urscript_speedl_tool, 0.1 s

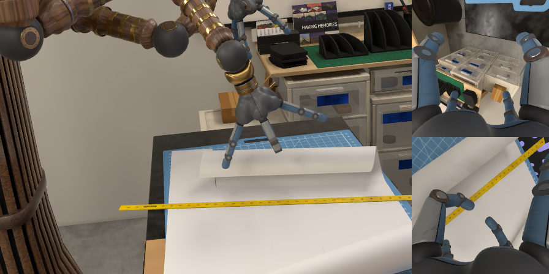R 129 683 1613, 36 93 1, 7 -2 -100, 42, tips 0 -31 163, 146 0 158, 0 31 163, -146 0 157. L 152 530 2264, 43 90 11, -52 34 -79, 195, tips 0 110 179, 110 0 179, 0 -110 179, -110 0 179. Camera 854, -3 37 93, 100 9 0

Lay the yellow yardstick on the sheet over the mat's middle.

speedl(in_tool([0.001, 0.002, -0.063, -0.01, 0.31, 0.00]), a=5) # right
rq_move(199) # right
set_thumb([0.000, 0.000, 0.000]) # right
set_index([0.000, 0.000, 0.000]) # right
set_middle([0.000, 0.000, 0.000]) # right
set_ring([0.000, 0.000, 0.000]) # right
speedl(in_tool([-0.001, 0.000, 0.000, 0.00, 0.00, 0.00]), a=5) # left
rq_move(0) # left
set_thumb([0.000, 0.000, 0.000]) # left
set_index([0.000, 0.000, 0.000]) # left
set_middle([0.000, 0.000, 0.000]) # left
set_ring([0.000, 0.000, 0.000]) # left
